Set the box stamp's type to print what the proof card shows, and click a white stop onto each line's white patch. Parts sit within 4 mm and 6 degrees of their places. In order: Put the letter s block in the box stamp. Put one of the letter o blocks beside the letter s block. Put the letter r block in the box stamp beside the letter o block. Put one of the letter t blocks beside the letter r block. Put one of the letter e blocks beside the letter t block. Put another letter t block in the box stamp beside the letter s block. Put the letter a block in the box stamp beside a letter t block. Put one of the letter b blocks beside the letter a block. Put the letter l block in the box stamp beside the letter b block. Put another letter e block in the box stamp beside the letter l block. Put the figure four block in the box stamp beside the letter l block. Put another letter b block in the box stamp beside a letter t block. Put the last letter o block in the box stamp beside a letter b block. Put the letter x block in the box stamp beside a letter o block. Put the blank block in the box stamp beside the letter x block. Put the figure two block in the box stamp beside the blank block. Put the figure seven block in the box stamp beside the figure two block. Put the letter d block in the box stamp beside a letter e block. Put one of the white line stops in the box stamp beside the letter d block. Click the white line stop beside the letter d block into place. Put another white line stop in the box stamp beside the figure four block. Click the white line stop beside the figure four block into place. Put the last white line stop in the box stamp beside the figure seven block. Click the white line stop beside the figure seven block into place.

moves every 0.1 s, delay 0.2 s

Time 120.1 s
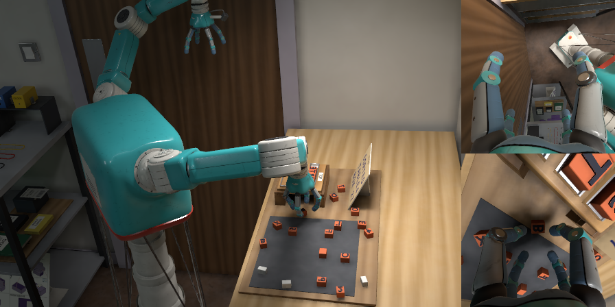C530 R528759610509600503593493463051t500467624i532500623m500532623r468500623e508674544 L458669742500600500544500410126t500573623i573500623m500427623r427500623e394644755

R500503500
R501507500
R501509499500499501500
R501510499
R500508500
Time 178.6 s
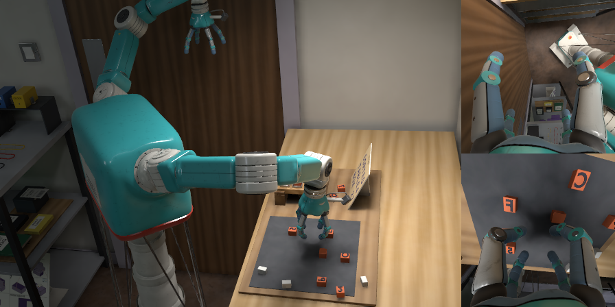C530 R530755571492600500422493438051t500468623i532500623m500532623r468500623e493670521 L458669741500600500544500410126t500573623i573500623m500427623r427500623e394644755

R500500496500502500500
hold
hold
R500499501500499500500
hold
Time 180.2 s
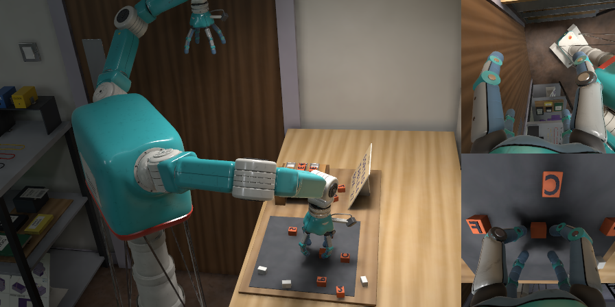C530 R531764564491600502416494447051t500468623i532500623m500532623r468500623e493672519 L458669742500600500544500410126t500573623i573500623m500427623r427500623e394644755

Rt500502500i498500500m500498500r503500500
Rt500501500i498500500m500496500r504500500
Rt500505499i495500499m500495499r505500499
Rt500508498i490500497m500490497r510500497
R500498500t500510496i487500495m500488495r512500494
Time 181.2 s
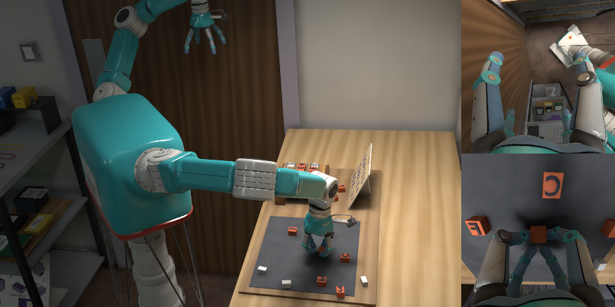C530 R532763564491600502416494447021t500478622i523500622m500512618r489500618e492672519 L458669742500600500544500410126t500573623i573500623m500427623r427500623e394644755

R495480529500513500500
R493478544499519499500
R492477553499524499500e516487529
R491477561499529499500
R490478565499532499500
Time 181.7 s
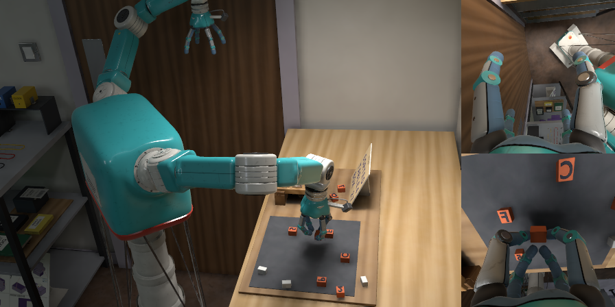C530 R530753579493600503406494466020t500478622i523500622m500511618r490500618e497668526 L458669741500600500544500410126t500573623i573500623m500427623r427500623e394644755

R489480566500535500500
R489482567501536500500e514486553
R489484567501536500500
R489486567501536500500
R489490566501534500500
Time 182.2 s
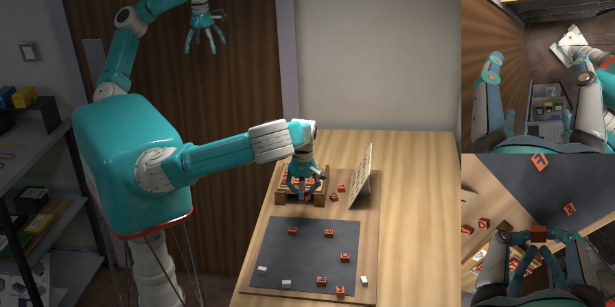C530 R527743612496600506402495521020t500478622i523500622m500511618r490500618e505661547 L459669741500600500544500410126t500573623i573500623m500427623r427500623e394644755

R490493562501532500500
R491498553501527500500
R492502544502522500500
R494507528502516500500
R496509514501510500500
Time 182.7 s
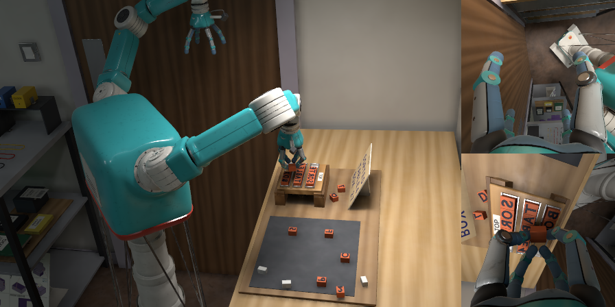C530 R522740649500600508435494576020t500478622i523500622m500511618r490500618e507658581 L458669742500600500544500410126t500573623i573500623m500427623r427500623e394644755

R498506505
hold
R499499499
hold
R499499499
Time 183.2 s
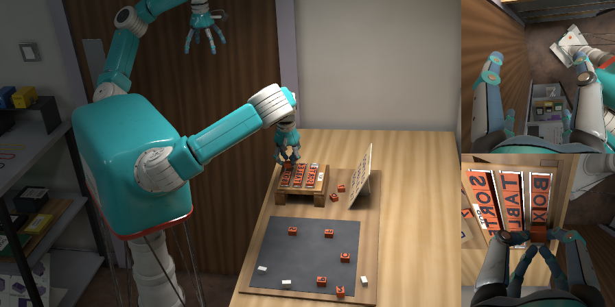C530 R521743656501600510445493583020t500478622i523500622m500511618r490500618e507660586 L458669742500600500544500410126t500573623i573500623m500427623r427500623e394644755

R499499499500501500500
Ri487501495
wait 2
R500502500500501500500
R500506501499503500500
R500509501499503500500
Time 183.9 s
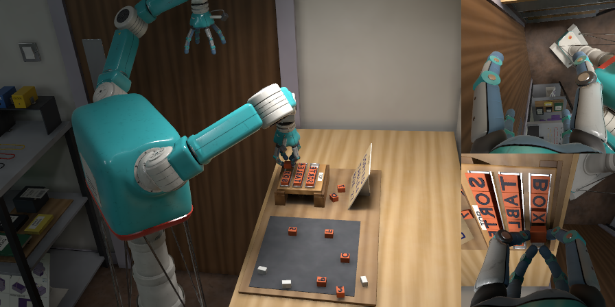C530 R521743656501600510446493584020t500478622i523500622m500511618r490500618e507660586 L458669742500600500544500410126t500573623i573500623m500427623r427500623e394644755

R499509500499502500500
R499508498i487501495
R499507496i487501495
R498505495i487501495
R498502495i487501495
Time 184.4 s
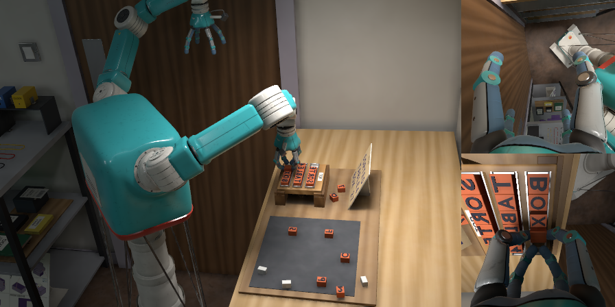C530 R521748656502600508449494586020t500478622i523500622m500511618r490500618e507662588 L459669742500600500544500410126t500573623i573500623m500427623r427500623e394644755

Ri487501495
Ri488501495
Ri488501495
Ri487501495
Rt500506498i490501496
Rt500502499i497500499
Rt500499500i501500500m500501500r499500500
Rt500498500i502500500m500502500r498500500
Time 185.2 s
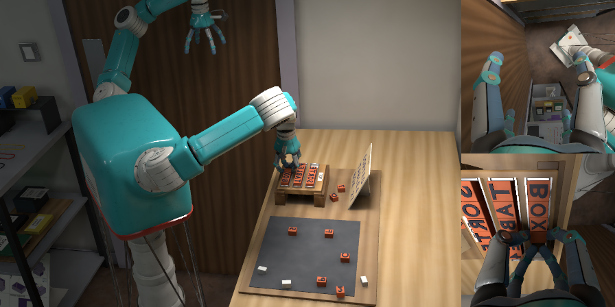C530 R521750654502600508449494586021t500477623i524500623m500511618r490500618e507662587 L459669742500600500544500410126t500573623i573500623m500427623r427500623e394644755

R499498499t500497500i503500500m500504501r496500501
R499496499t500496500i503500500m500505501r495500501
R499493500i503500500
R499490500m500502500r498500500
R500486498500501500500t500498500i503500500m500509502r490500502
R505480487499503501500t500496500i504500500m500513503r486500503e497487487
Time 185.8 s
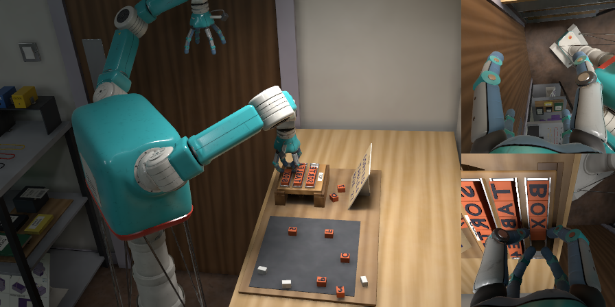C530 R521748654502600508449494586030t500473623i528500623m500516619r485500619e507662587 L459669742500600500544500410126t500573623i573500623m500427623r427500623e394644755

R509476473499506501500m500513503r486500503
R512481456499510501500t500497500m500510502r490500502
R514488443499514502500m500506501r494500501
R515495435498518502500m500503501r496500501
R515500432498520502500m500502501
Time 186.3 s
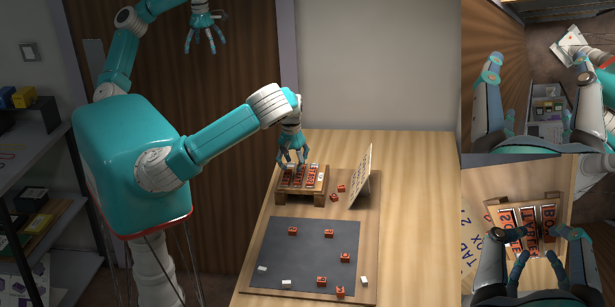C530 R526739636500600506463494593049t500468623i532500623m500530622r470500622e506654570 L458669742500600500544500410126t500573623i573500623m500427623r427500623e394644755

R515505431499522503500
R514507431499524503500
R514509431498525503500
R514510432497525503500e487514452
R514511432497526503500e485519453
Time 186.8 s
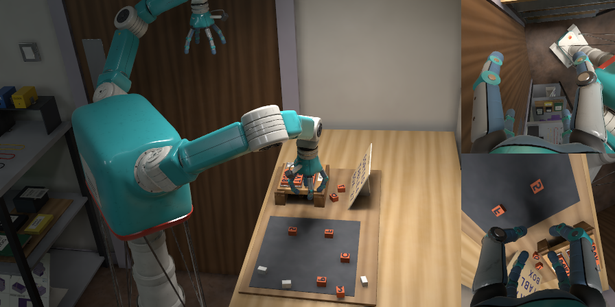C530 R533742598497600505505495600051t500468623i532500623m500532623r468500623e500656540 L459669741500600500544500410126t500573623i573500623m500427623r427500623e394644755

R514512431497527502500e483521457
R514512431497526502500e482522461
R514512432497524502500
R514513432497522502500
R514514433497520501500
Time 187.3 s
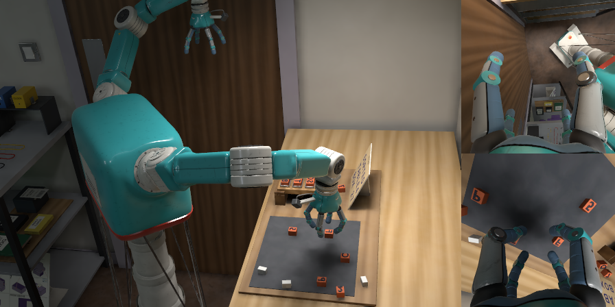C530 R539749560494600502552501585051t500468623i532500623m500532623r468500623e489666518 L458669741500600500544500410126t500573623i573500623m500427623r427500623e394644755

R513514436498517500500
R512514441498514500500
R510513454499510500500
R507511470499506500500
R503506485499503499500
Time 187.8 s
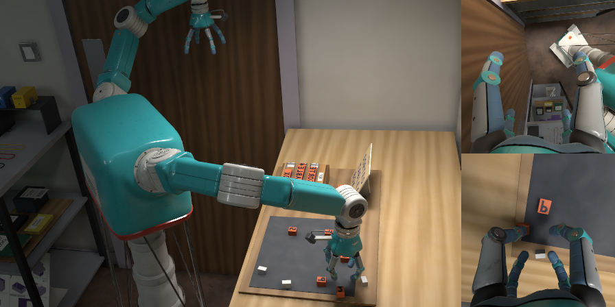C530 R545757527493600502575505566051t500468623i532500623m500532623r468500623e485672512 L458669741500600500544500410126t500573623i573500623m500427623r427500623e394644755

hold
hold
hold
hold
hold
R500503501
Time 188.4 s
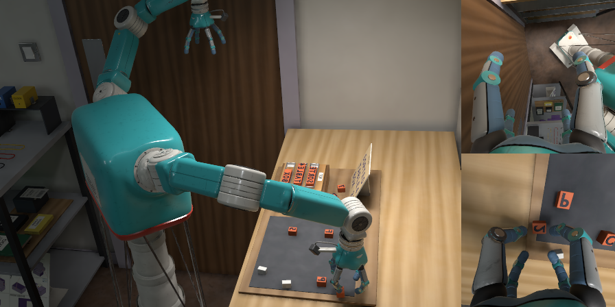C530 R545759523493600501577505564051t500468623i532500623m500532623r468500623e485672512 L458669742500600500544500410126t500573623i573500623m500427623r427500623e394644755

R499507501500500501500
R499509501
R500509501
R499508500
R499505500t500503500i497500500m500496500r504500500
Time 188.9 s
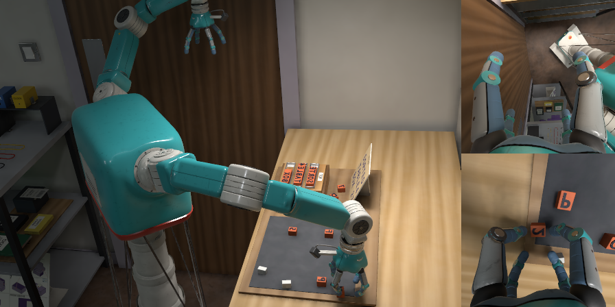C530 R546763524492600501577505564051t500468623i532500623m500532623r468500623e487674513 L458669742500600500544500410126t500573623i573500623m500427623r427500623e394644755

R500502500t500511500i489500500m500489500r511500500
R500501500t500503500i495500499m500495499r505500499
Rt500501500i498500500m500498500r502500500
Rt500500501i500500501m500497500r502500500
Rt500505499i495500499m500494499r505500499
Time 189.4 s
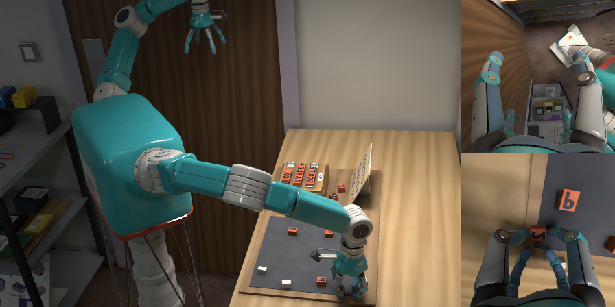C530 R546765524493600501577505564040t500473623i526500622m500526623r474500622e488674514 L458669742500600500544500410126t500573623i573500623m500427623r427500623e394644755

Rt500509498i489500497m500489497r511500497
Rt500503500i497500500m500499500r501500500
Rt500503499i496500499m500498499r502500499
Rt500506497i491500496m500495498r504500498
Rt500509496i487500494m500491496r509500496
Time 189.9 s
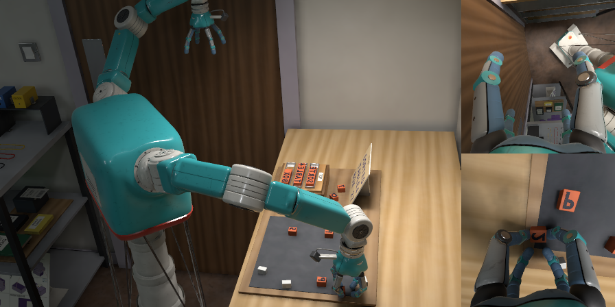C530 R546765524493600501577505564030t500476623i524500623m500520622r480500622e488674514 L458669742500600500544500410126t500573623i573500623m500427623r427500623e394644755

Rt500508497
Rt500508497i487500495m500494498r506500498
Ri488500496
R499498499m500499500r501500500
R499495499
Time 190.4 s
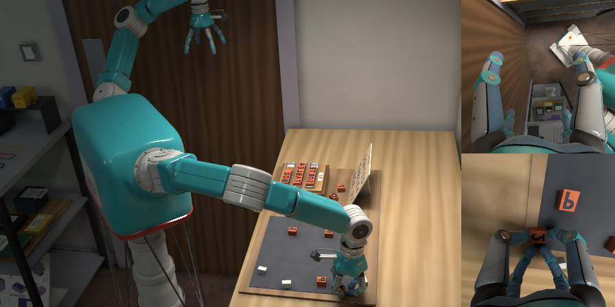C530 R546765524493600501577505564021t500477622i523500622m500511618r488500618e488674514 L458669742500600500544500410126t500573623i573500623m500427623r427500623e394644755

R499492499500499499500
R499489500
R499486502
R496484514500497500500
R493483529500493500500
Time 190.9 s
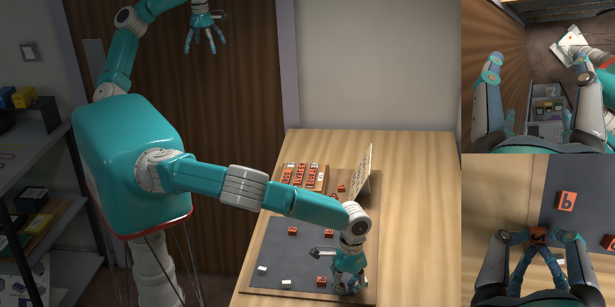C530 R545762524493600501576505564020t500477622i523500622m500511618r489500618e487673513 L458669742500600500544500410126t500573623i573500623m500427623r427500623e394644755

R491482543500490500500
R489482554500488500500
R487483561500485500500
R486484565500482500500
R486484567500480499500e519490526
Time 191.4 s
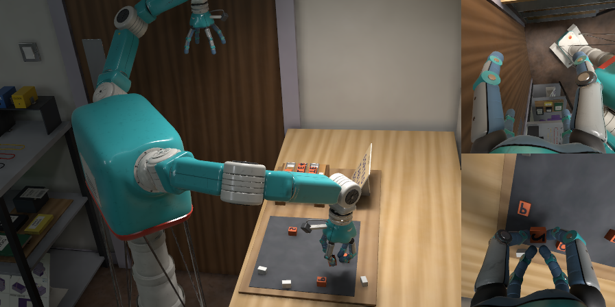C530 R541752549494600499562505579020t500477622i523500622m500511618r489500618e488669515 L458669741500600500544500410126t500573623i573500623m500427623r427500623e394644755

R485485568500479500500e521488532
R485487568500478500500e522489537
R486488568500477500500e522491542
R486488567500477500500e521492547
R485489567500477501500e519494551
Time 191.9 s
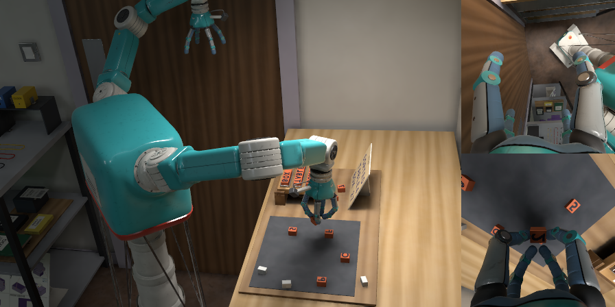C530 R535745586495600496525505597020t500477622i523500622m500511618r489500618e500664533 L458669742500600500544500410126t500573623i573500623m500427623r427500623e394644755

R485490568500477501500e516496555
R485491568500477500500
R486492568499478500500
R485494568499479501500
R485496565500481501500
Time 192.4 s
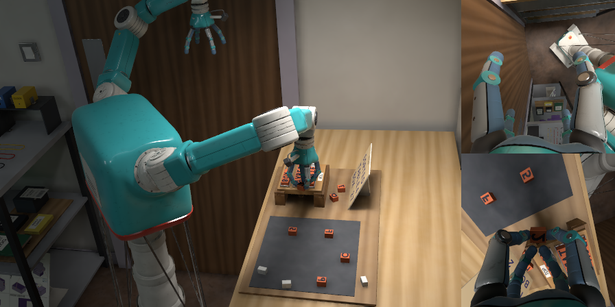C530 R529741621497600493486506599020t500477622i523500622m500511618r489500618e508662557 L459669742500600500544500410126t500573623i573500623m500427623r427500623e394644755

R486498560500483500500
R488501552500486500500
R490504542500488500500
R493508528501492500500
R495509515501495500500
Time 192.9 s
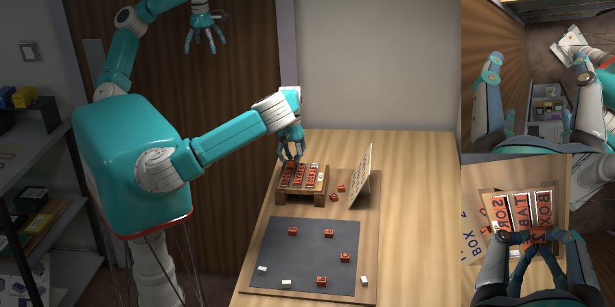C530 R524741654498600491455507589020t500477622i523500622m500511618r489500618e509667589 L458669742500600500544500410126t500573623i573500623m500427623r427500623e394644755

R497505505
hold
hold
hold
hold
R499502500
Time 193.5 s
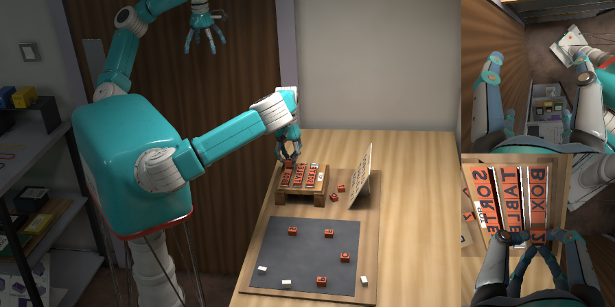C530 R522744660498600491449507586020t500477622i523500622m500511618r489500618e507670597 L459669742500600500544500410126t500573623i573500623m500427623r427500623e394644755

R499506500500499500500
R499509499
R499510499
R499509499
R499506498
R499504498
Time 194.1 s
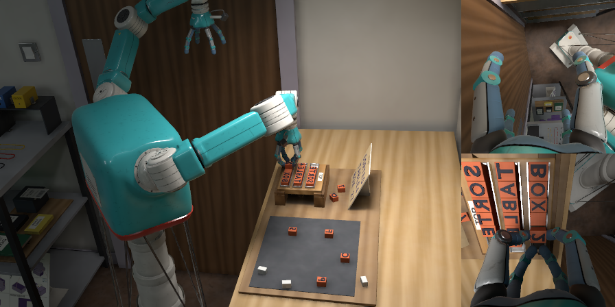C530 R522748660498600491448507585020t500477622i523500622m500511618r489500618e508673597 L459669742500600500544500410126t500573623i573500623m500427623r427500623e394644755

R499502497
hold
hold
hold
Rt500504499i494500498
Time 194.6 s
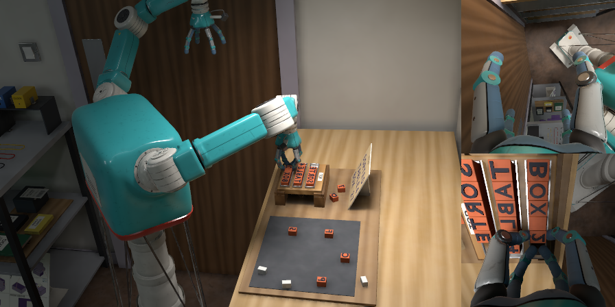C530 R522751659498600491449507585020t500477622i523500622m500511618r489500618e508674597 L459669742500600500544500410126t500573623i573500623m500427623r427500623e394644755

R500498500t500499500i499500500
Rt500498500i501500500m500502500r498500500
Rt500497500i503500500m500503501r497500501
R499497499t500497500i503500500m500505501r495500501
R499494499i503500500
R499489500
R501486500t500498500i503500500m500508502r493500502
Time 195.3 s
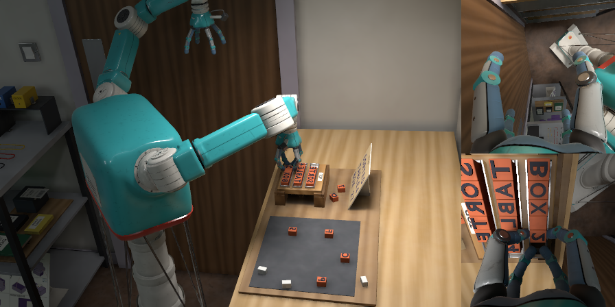C530 R522750659498600491449507585027t500473623i526500623m500514619r485500619e508673597 L459669742500600500544500410126t500573623i573500623m500427623r427500623e394644755

R513483497501499500500i502500500m500510503r490500503
R526482493503498500500t500498500m500511503r489500503
R537484490504498500500i501500500m500508502r492500502
R545489488505498500500m500506501r495500501
R549496487506498500500m500504501r497500501
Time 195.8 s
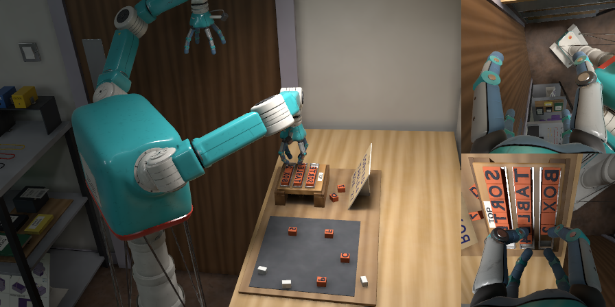C530 R528743658498600493447505585039t500471623i529500623m500523621r476500621e508671594 L458669742500600500544500410126t500573623i573500623m500427623r427500623e394644755

R549503486507498499500r498500501
R545512486508498498500
R539518487508499498500
R530523489507501498500
R520526493507501499500
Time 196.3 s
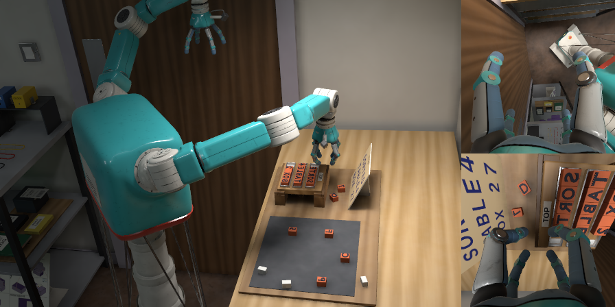C530 R556745649500600506444495583046t500471623i529500623m500529623r471500623e512681589 L459669742500600500544500410126t500573623i573500623m500427623r427500623e394644755

R509525496506501500500
R500521498504501500500
R498511499
hold
R499499500
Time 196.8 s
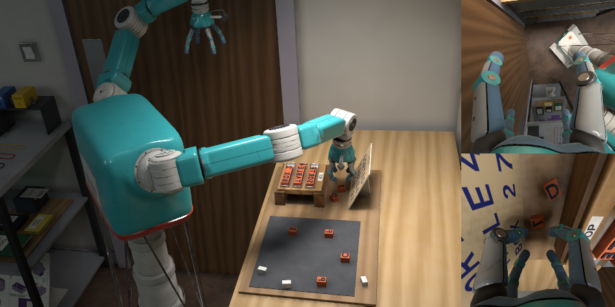C530 R563757646501599516445487583046t500471623i529500623m500529623r471500623e513689586 L459669742500600500544500410126t500573623i573500623m500427623r427500623e394644755

hold
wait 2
R499500500501499500500
R499503499
R499505499
R499506500
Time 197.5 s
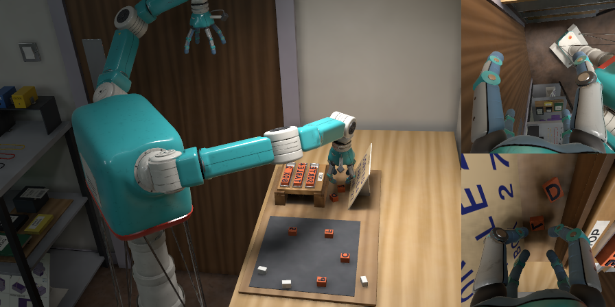C530 R563759646501599517445486582046t500471623i529500623m500529623r471500623e514690586 L459669742500600500544500410126t500573623i573500623m500427623r427500623e394644755

R499507500501500500500
R499507499
R499505499
R499503500t500504500i496500500m500496500r504500500
R499502500i495500500r505500500
